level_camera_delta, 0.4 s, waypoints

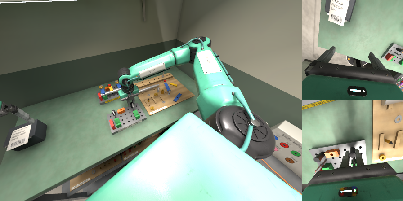R -127 507 422, 0 100 0, 88 0 48, 19. L -510 343 161, 0 100 0, 77 0 64, 110. Base. Head -40 48. Camera 1436, 0 75 66, 100 0 0

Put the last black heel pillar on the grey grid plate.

R500506500500500500481 L500500500500500500500 B500500500
